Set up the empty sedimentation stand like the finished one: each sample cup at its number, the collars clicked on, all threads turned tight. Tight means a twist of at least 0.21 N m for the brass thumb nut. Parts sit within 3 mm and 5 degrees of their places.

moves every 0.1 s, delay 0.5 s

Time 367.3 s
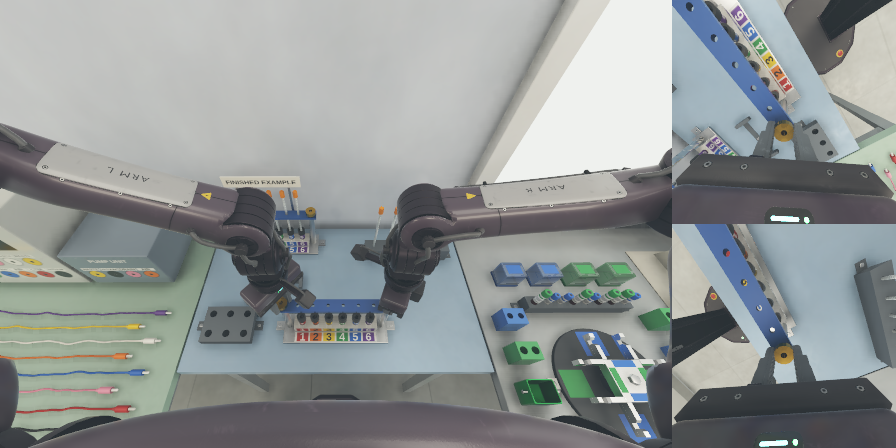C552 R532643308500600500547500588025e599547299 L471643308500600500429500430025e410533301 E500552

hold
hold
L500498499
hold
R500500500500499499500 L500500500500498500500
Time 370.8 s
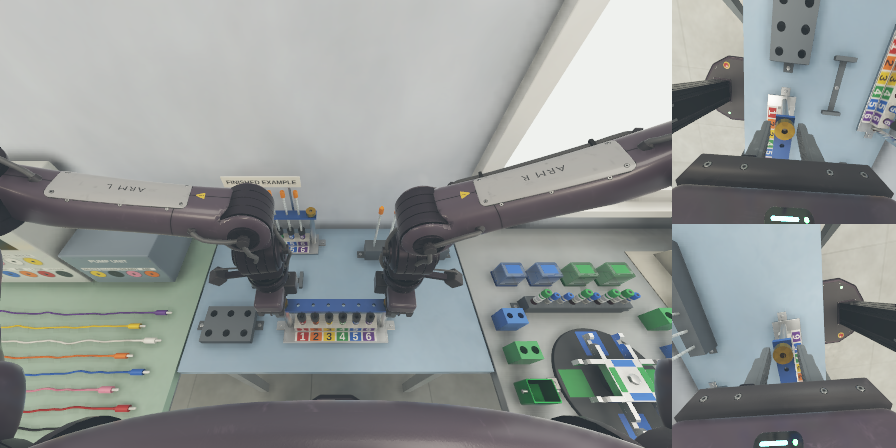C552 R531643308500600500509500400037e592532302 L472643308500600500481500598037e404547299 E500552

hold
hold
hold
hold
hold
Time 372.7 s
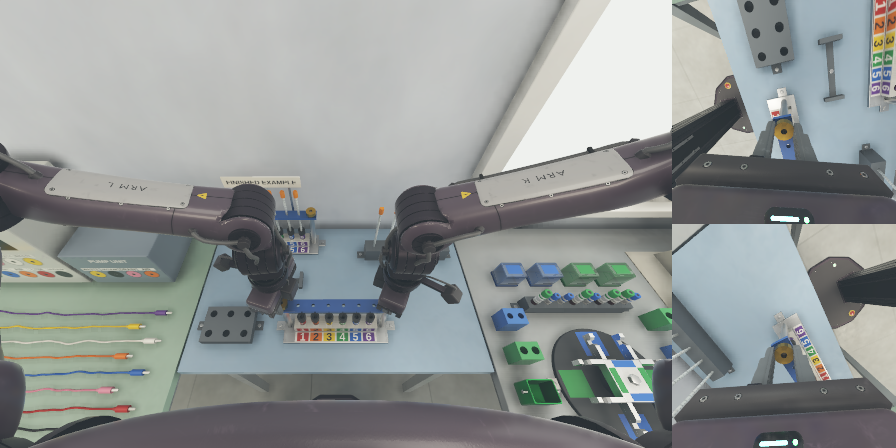C552 R531643308500600500450500414025e594536301 L472643308500600500539500592025e405545299 E500552

R500499497500535500500 L500499497500522500500
R500499497500527500500e500504500 L500499497500520500500
R500499497500523500500 L500499497500520500500
R500499497500521500500 L500499497500520500500e502494501
R500499497501521500500 L500499497500520500500
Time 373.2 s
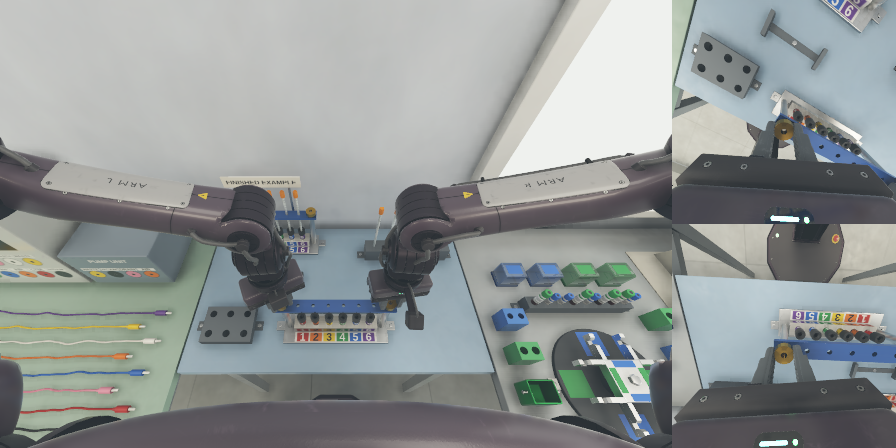C552 R531643308500600500400500494025e597541300 L471643308500600500592500540025e406541300 E500552

R500499497501521500500 L500499497500520500500
R500499497500520500500 L500499497500520500500
R500499497500521500500 L500499497500520500500
R500499497500521500500 L500499497500520500500
R500499497500521500500e501500500 L500499498500520500500
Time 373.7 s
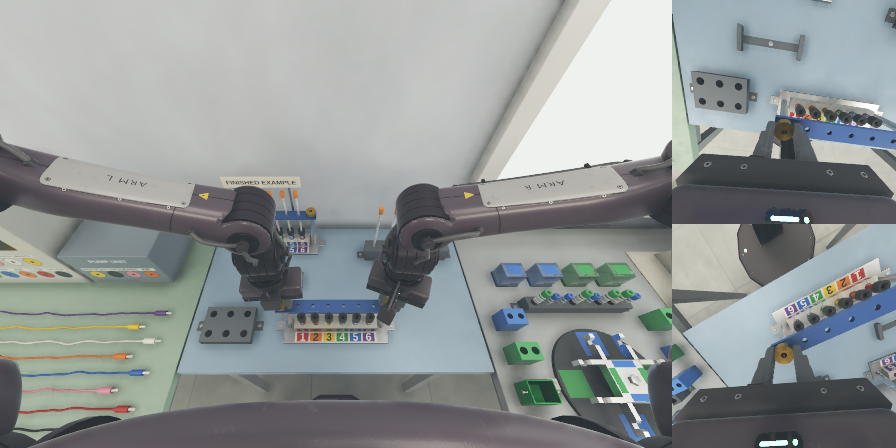C552 R531643308500600500410500544025e598544300 L471643308500600500600500499025e407539300 E500552

R500499497500522500500 L500499498500521500500
R500499498500523500500 L500499498500522500500
R501499498500523500500 L501499498500522500500e503494501
R501499498500523500500 L501499498500521500500
R501499498500522500500 L501499498500520500500
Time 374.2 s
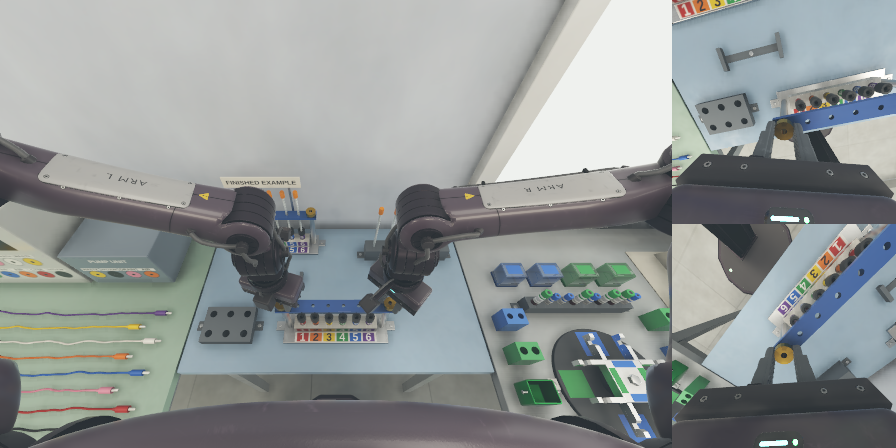C552 R531643308500600500432500574025e598546300 L471643308500600500593500464025e408537300 E500552

R502499498500517500500 L501499499500516500500
R503499498500512500500 L501499499500511500500
R502499498499507500500 L501499498500507500500
L501499498
hold
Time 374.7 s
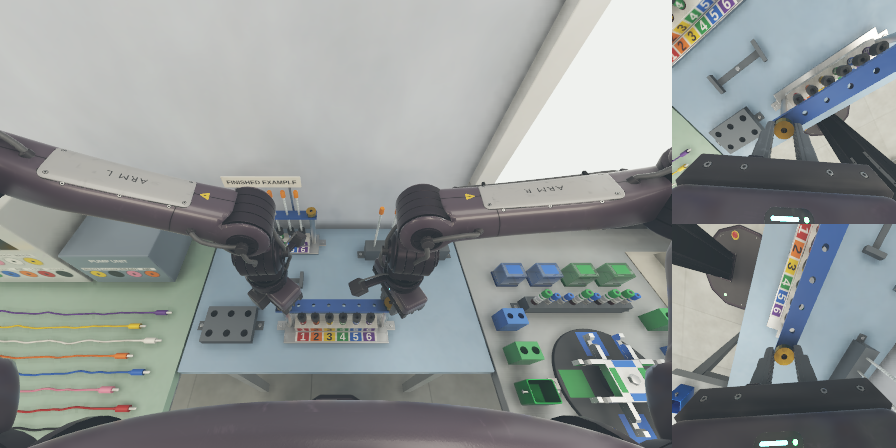C552 R531643308500600500462500592027e599547300 L471643308500600500576500435027e409535301 E500552

hold
R502499498500501499510 L501499498500501500510
hold
hold
hold
hold
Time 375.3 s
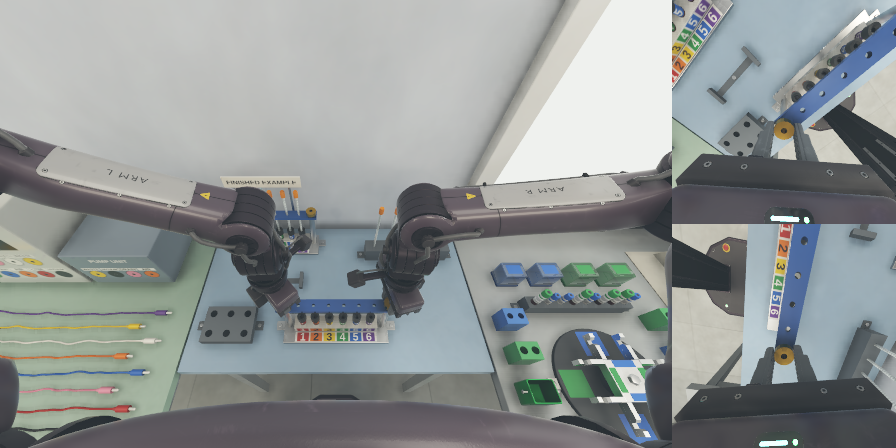C552 R531643308500600500475500597027e600548299 L471643308500600500567500426027e410534301 E500552

hold
R499498500e499494501 L500498500
R499494500e499489501 L500494500
R500485502500501500493e498484500 L498487501500500500540
R500476507e498475499 L495479503500500500540
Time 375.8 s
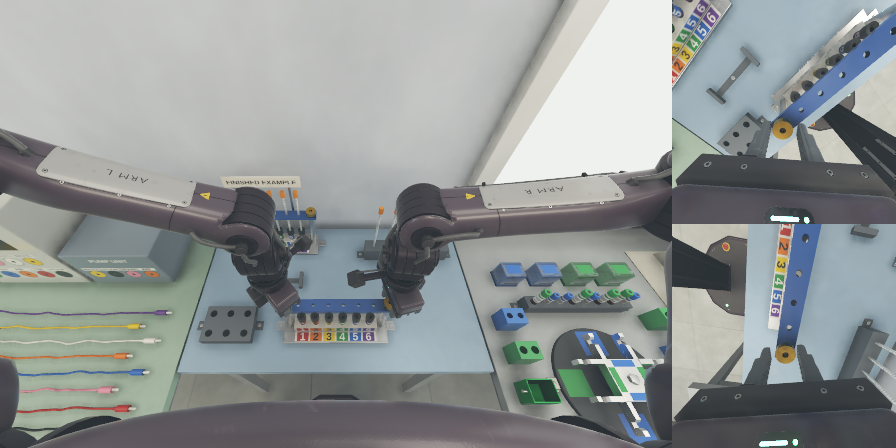C552 R532643308500600500475500597037e599548300 L471643308500600500566500425037e409534301 E500552

R500469517500503500500e496467498 L489476510500500500540
R499466530500505500500e493467498 L481478519500500500540
R498468541500505500500e489473500 L471485528500500500540
R499471549500506500500e484475502 L463492537500500500529
R499475554500507500500e478481506 L460499540
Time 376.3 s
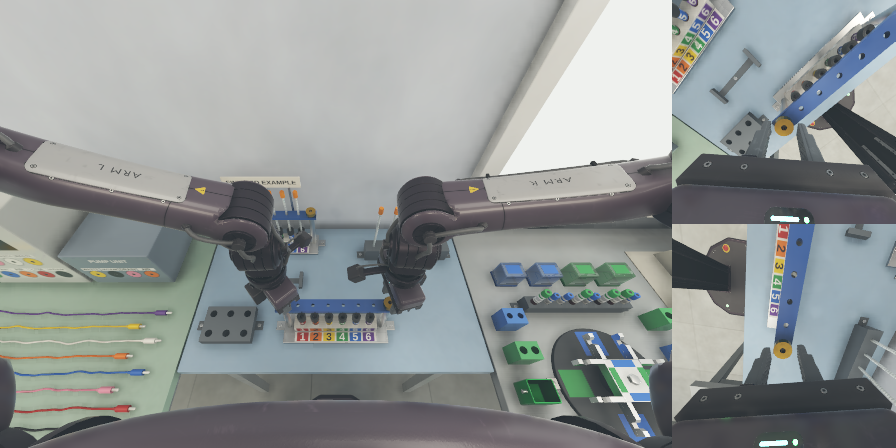C552 R531639309500600500476500597037e599544300 L471639308500600500566500425037e409533300 E500552

R499477556500507500500e475488509 L460503539
R500482554500507500500 L466506532e493513498
R500489552501507500500 L474509524
R500497544501505500500 L484509515
R501505532501504500500 L493507507
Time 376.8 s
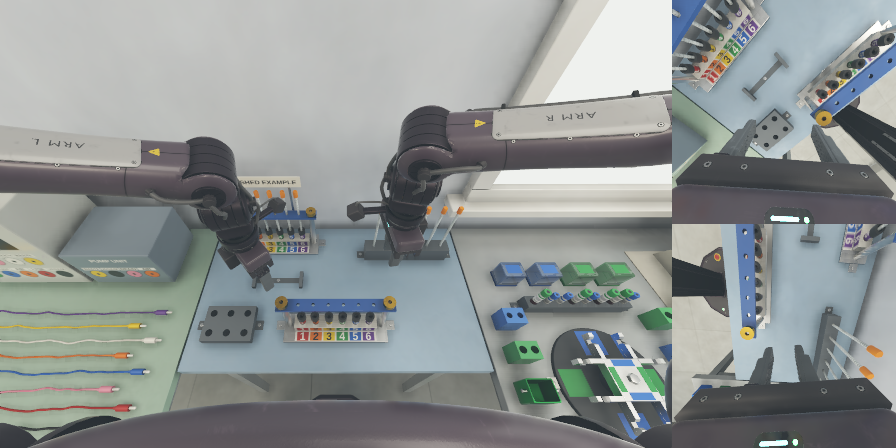C552 R531621334500600500487500599030e592526300 L454631326500600500566500425080e398528291 E500552

R502509520501503500500 L499504501
R502508508 L501501498
R501505501
hold
hold
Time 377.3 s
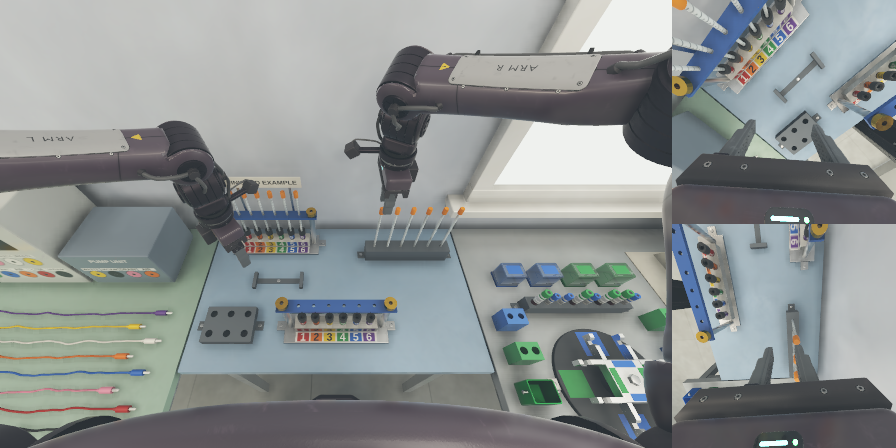C552 R531617360500600499498501600030e579526305 L442636338500600499566499425080e396532290 E500552

hold
hold
hold
R502499498 L501499499
R502499498
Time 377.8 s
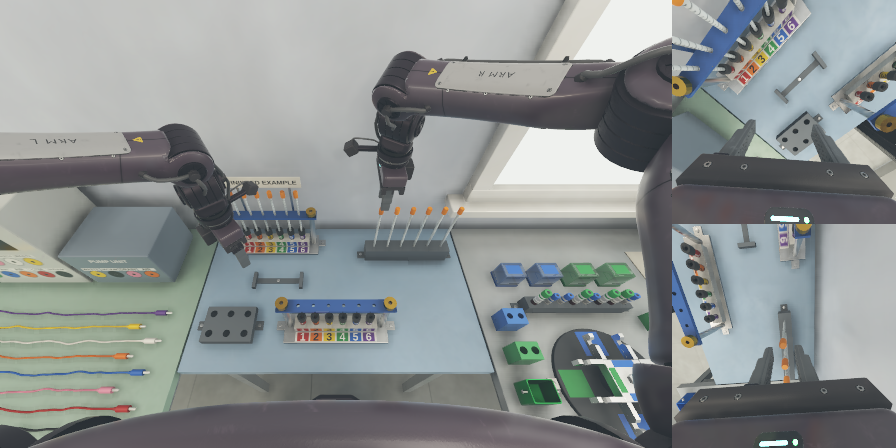C552 R531619363500600500499500600030e576528307 L442637338500600500566500425080e396533290 E500552

hold
L501499499
hold
L501499499
R501502498
R500507498
R500512498
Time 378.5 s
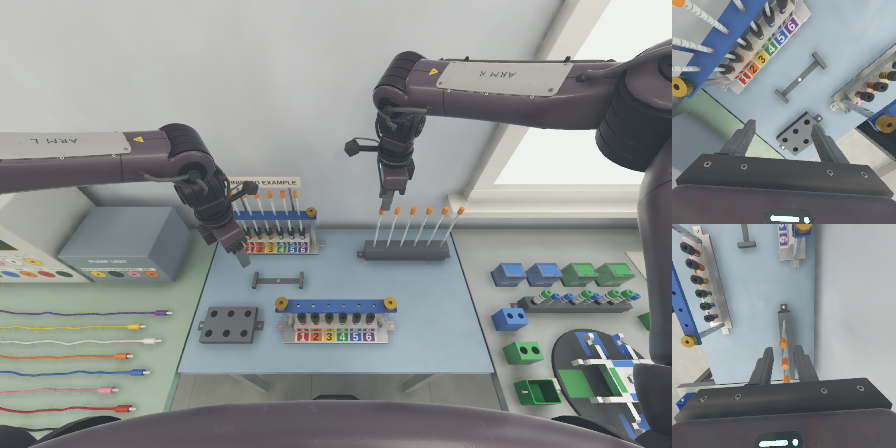C552 R531619362500600500499500600030e577528307 L442637338500600500566500425080e396533290 E500552

R500517498
R501516498
R501511498
R501505498500500500480
hold
hold
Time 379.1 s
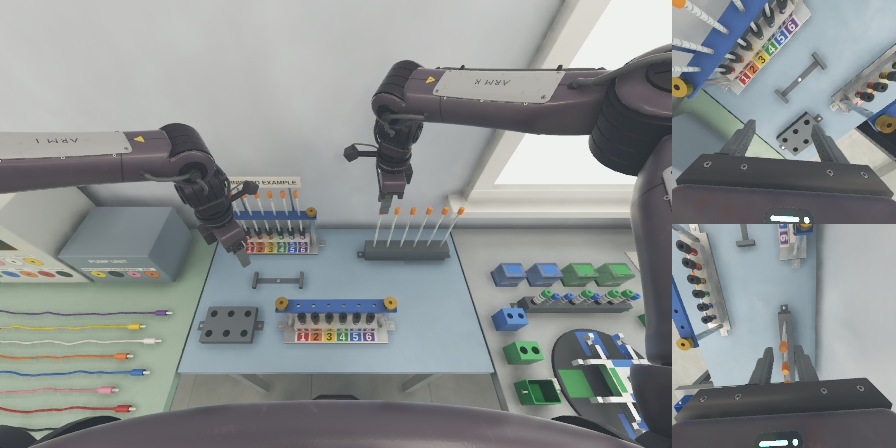C552 R531623362500600500499500600030e576530307 L442637338500600500566500425080e396533290 E500552

hold
hold
hold
R501497499500500500497
R501492499
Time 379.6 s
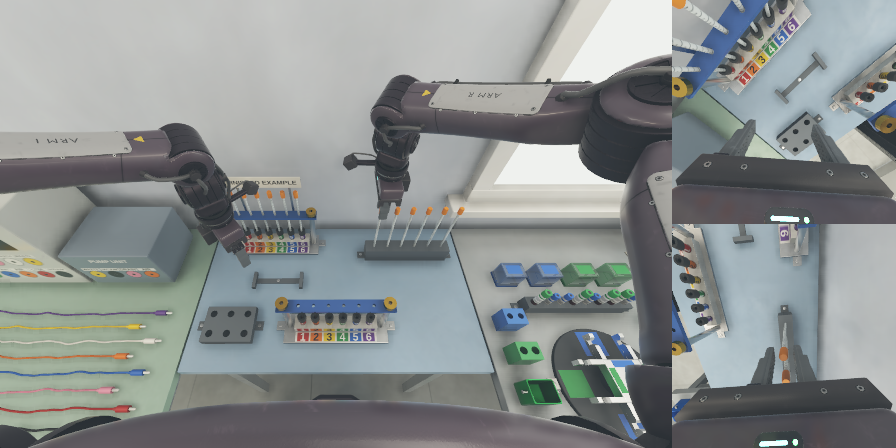C552 R530628362500600500499500600012e576533308 L442637338500600500566500425080e396533290 E500552

R500483498
R501473498e496485497
R501463498
R500455497e494475493
R495454492e492471491
R489457486e490470489
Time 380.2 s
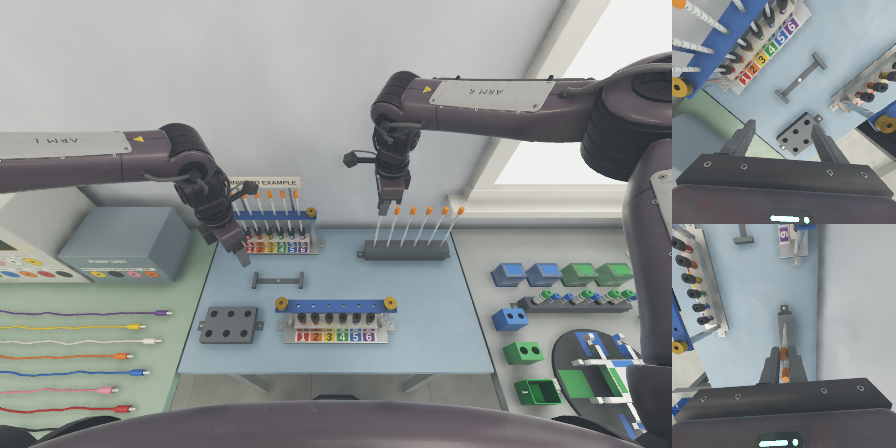C552 R530624362500600500499500600012e576531307 L442637338500600500566500425080e396533290 E500552

R481464478e490474489
R473472469e489476488
R467479462e488478489
R463483458e486481490
R461485457e484483491
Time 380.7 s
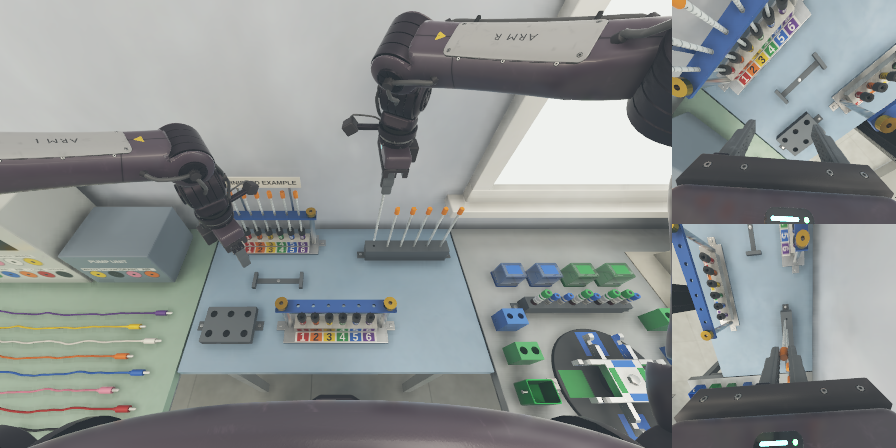C552 R529604360500600500499500600012e575519304 L442637338500600500566500425080e396533290 E500552

R462486456e484488494
R462486457e483492496
R462486457e479489494
R463488458e477487491
R464492459e476492493
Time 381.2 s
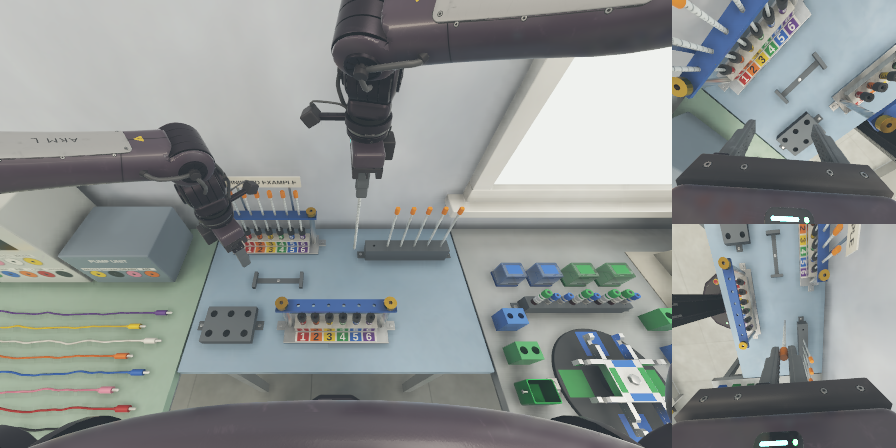C552 R509590340500600500499500600012e569503296 L442636338500600500566500425080e396533290 E500552

R470498464
R478503472
R487506482
R494506491
R499504496
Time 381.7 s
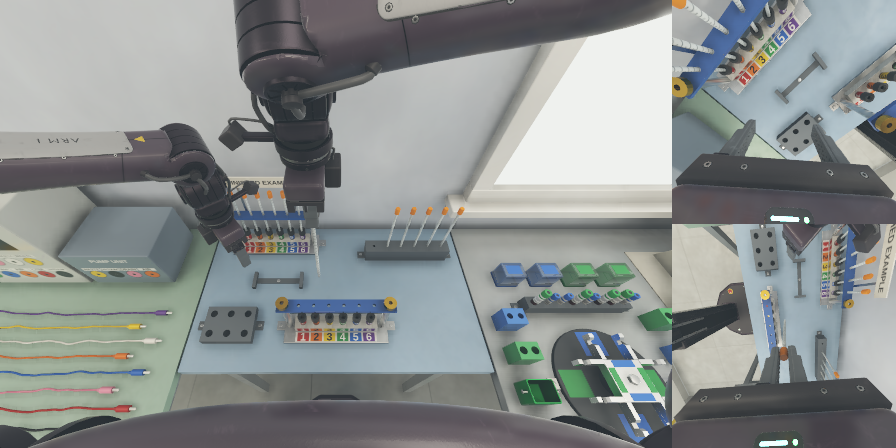C552 R490584319501600500499500600012e561498292 L442637338500600500566500425080e396533291 E500552

hold
R501500498
hold
hold
hold
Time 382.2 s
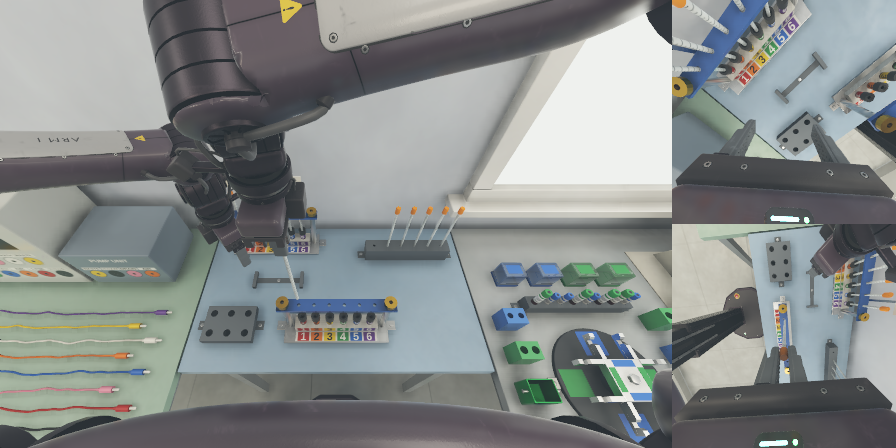C552 R481586308500600500499500600012e553498292 L442636338500600500566500425080e397533291 E500552

hold
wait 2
R502503498
R503508497
R503512497
R503516498
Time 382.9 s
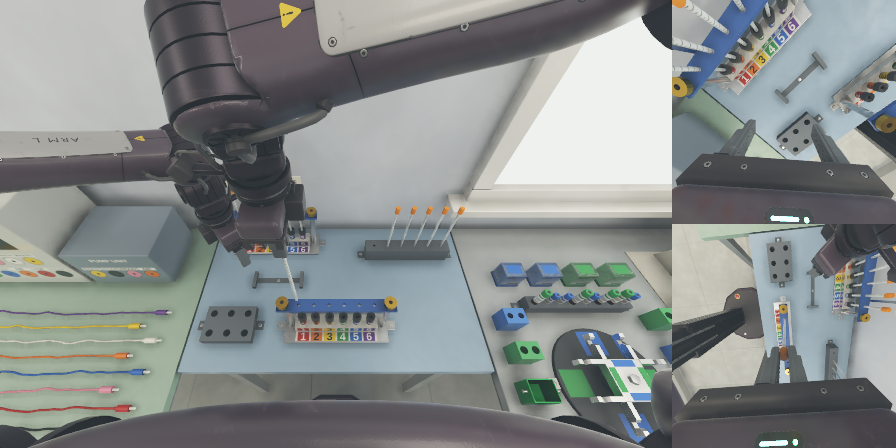C552 R481586308500600500499500600011e553498293 L442636338500600500566500425080e396533291 E500552

R502520498
R501524499
R501530500e492513509
R501534500499500500500e491515510
R501533499
R501530499
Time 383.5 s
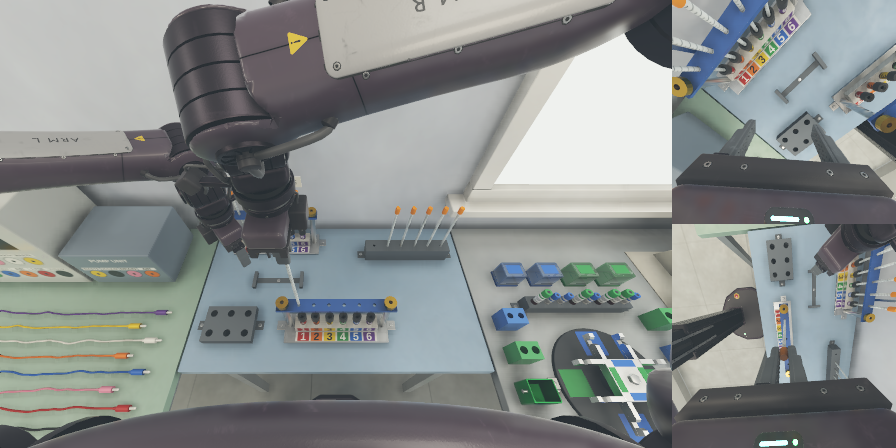C552 R481593308500600500499500600012e553502296 L442636338500600500566500425080e396533291 E500552

R501529499
R501529499
R502526499
R501521499e493511504
R501514499
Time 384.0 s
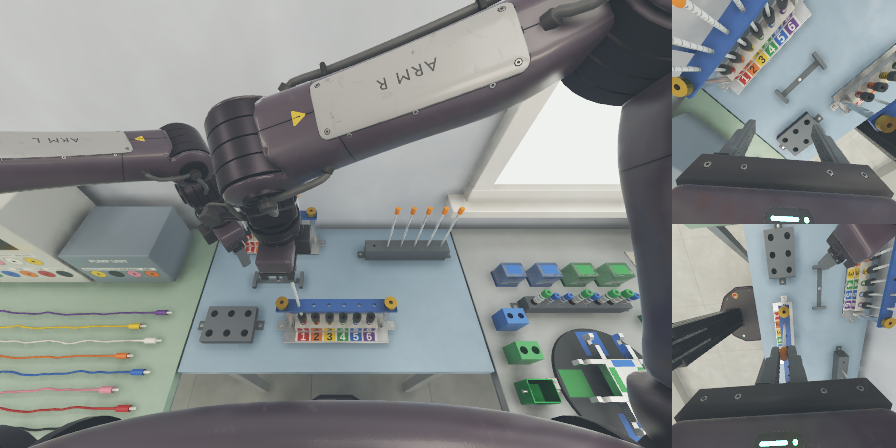C552 R481608308501600499499501600012e550509300 L442637338500600500566500425080e396533291 E500552

R502508498500500500515
R501503498
R501500499
hold
hold
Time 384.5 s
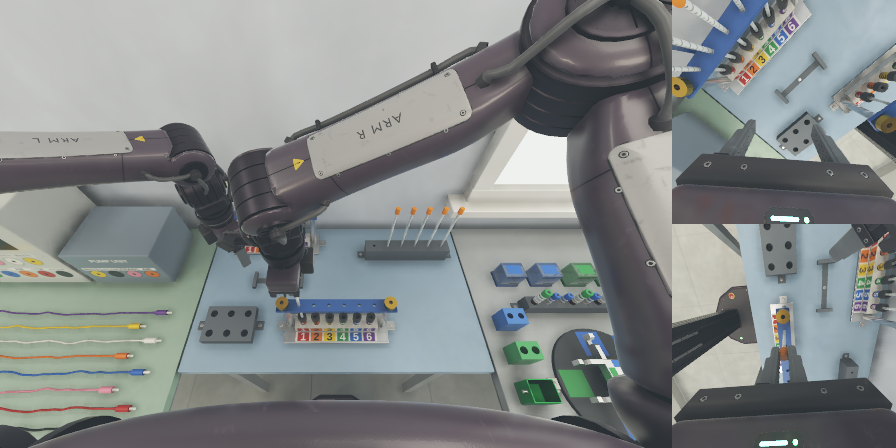C552 R481623308500600499499501600011e547517304 L442636338500600500566500425080e396533290 E500552

hold
R501498499
R501495499
R502490499501500500504
R504481500
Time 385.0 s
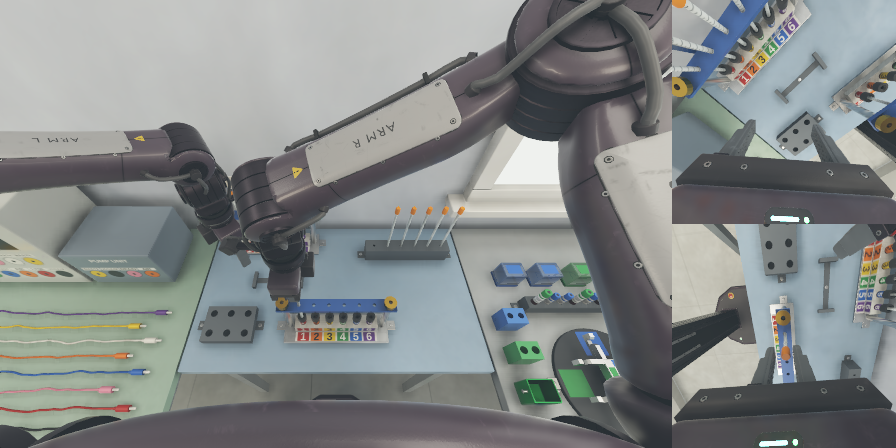C552 R481626308501600498499502600026e546518304 L442636338500600500566500425080e396533291 E500552

R507474503
R517472511
R527473518e526483493
R537477526e531485492
R544482532e533489493
